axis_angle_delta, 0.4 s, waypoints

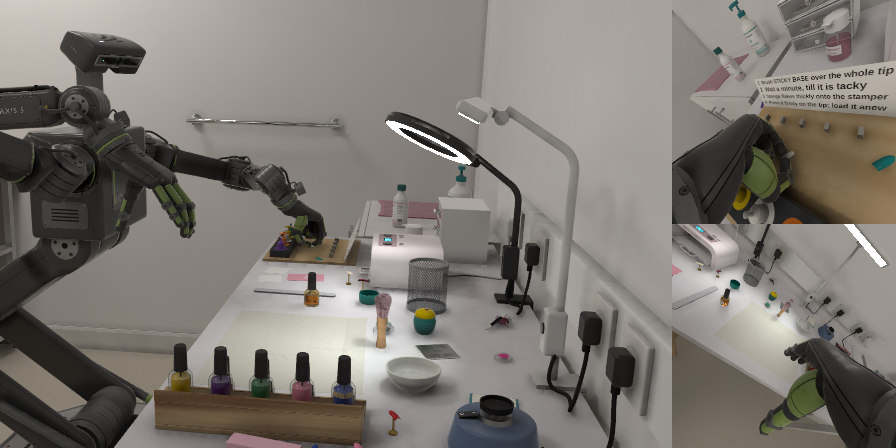R 342 -478 203, 0 0 -100, 100 0 0, 96, tips 15 -12 123, 21 106 124, 4 106 125, -13 107 122, -28 104 102. L 523 209 7, 12 -9 -99, -70 -71 -2, 0, tips 18 -35 106, 19 -54 108, 7 -43 70, -10 -41 62, -21 -39 57. Base. Camera 741 -1560 455, -9 97 -21, 100 9 3

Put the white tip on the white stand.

right position: 0.0 0.0 0.0; rotation: -0.88 -0.48 -0.02 0.1
left position: -0.2 0.0 4.2; thumb: 0.0 -0.1 0.0; index: 0.1 0.3 -0.1; middle: 0.0 0.0 0.0; ring: 0.0 0.0 -0.1; little: 0.0 0.0 0.0
base: 0.0 0.0 0.0
